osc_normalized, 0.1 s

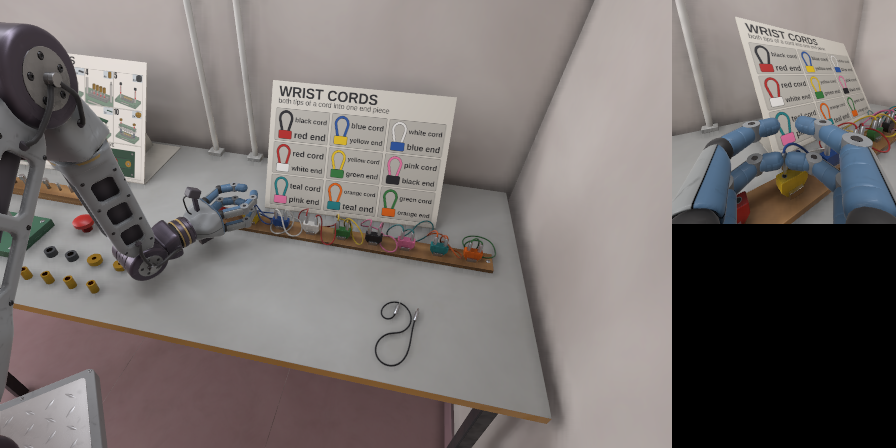R 777 425 76, 95 31 -1, 31 -95 1, 15, tips 18 -11 141, 18 20 144, -18 9 131, -18 -9 131. Camera 601 -259 622, 38 63 -67, 87 -49 3

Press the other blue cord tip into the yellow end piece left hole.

[0.000, 0.000, 0.000, 0.000, 0.000, 0.000, 0.76, 0.000, 0.000, 0.000, 0.000, 0.000, 0.000, 0.000, 0.000, 0.000, 0.000, 0.000, 0.000]
